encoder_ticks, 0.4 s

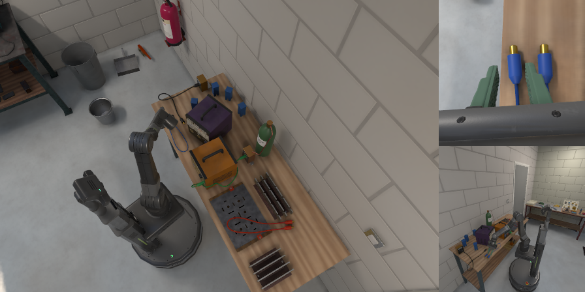R joints -42 27 92 41 38 -69, 421 383 50, 7 61 -79, 99 -12 0, 32. Torso joints 353. Base. Camera 32 -669 1793, 28 35 -90, 75 -66 -2
1569,2351,3095,2514,2483,1267,32,353,0,0,2048

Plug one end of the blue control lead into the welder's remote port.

1566,2393,3091,2547,2453,1228,32,353,0,0,2048
